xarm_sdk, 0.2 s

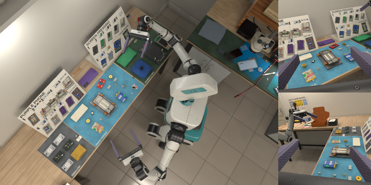R 501 -187 1075, -1 98 -21, 96 -5 -29, 128. L 381 363 1028, 72 -65 -24, -66 -75 5, 128. Base. Camera 333 527 2499, 3 -31 -95, -94 -32 8
right.set_servo_cartesian([500.9, -186.7, 1075.3, -125.9, -68.9, 34.7])
right.set_gripper_position(850)
left.set_servo_cartesian([381.4, 363.4, 1028.1, 167.8, -75.7, -29.2])
left.set_gripper_position(850)
base.move(0.0, 0.0, 0.0)

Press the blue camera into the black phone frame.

right.set_servo_cartesian([500.2, -186.7, 1075.9, -125.9, -68.9, 34.7])
left.set_servo_cartesian([380.7, 363.4, 1028.5, 167.9, -75.8, -29.3])
base.move(38.7, 1.1, 0.0)
